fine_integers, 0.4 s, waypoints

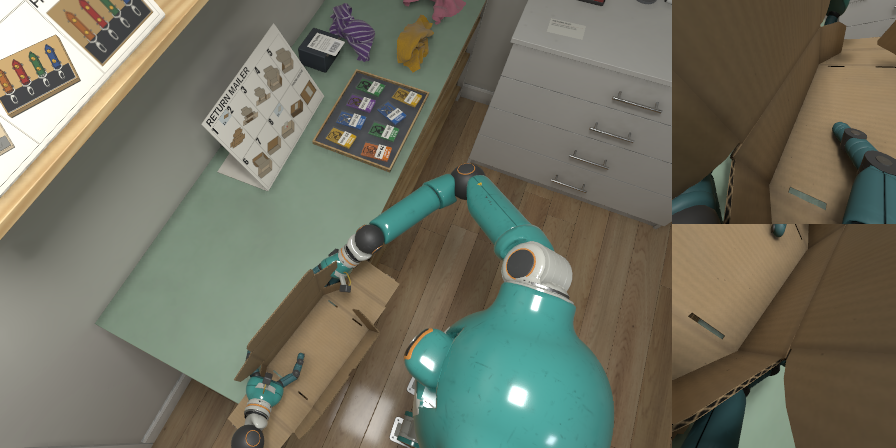R 485 -81 901, 46 61 -64, 58 34 74, 0, tips 0 -1 143, 12 2 145, -12 2 145. L 494 96 883, 25 -89 -39, -96 -16 -24, 108, tips 0 63 145, 12 -61 146, -12 -61 147. Base. Camera 218 178 2032, 23 -37 -90, -90 -43 -5
48459,-8127,90132,11918,24323,12361,0,0,-93,14285,1151,180,14457,-1151,226,14499,49404,9610,88336,15914,-15854,12927,10761,0,6328,14508,1152,-6144,14631,-1152,-6142,14682,0,0,0

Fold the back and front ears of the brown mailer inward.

44842,-12067,96077,9450,27032,12629,0,0,408,13985,1151,-206,14269,-1152,-174,14299,49395,9405,87086,16085,-16073,13236,10399,0,5922,14620,1151,-6135,14629,-1151,-6084,14653,2,-17,-3
